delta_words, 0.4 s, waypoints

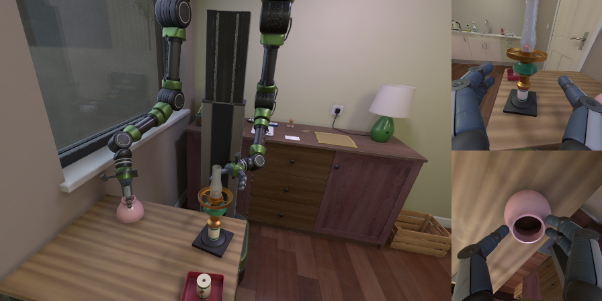R -367 578 751, 0 100 0, -45 0 90, 59, tips 0 -38 145, 12 38 147, -12 38 146. L 32 472 749, -32 0 -95, -95 -1 32, 106, tips 0 62 145, 12 -61 147, -12 -61 146. Base. Camera 1420, 2 41 91, 100 -6 0

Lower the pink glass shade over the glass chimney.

R down 3 tipaway 0 close 15t500508500i500492500m500492500 L right 0 close 1t500499500i500500500m500500500 B500500500
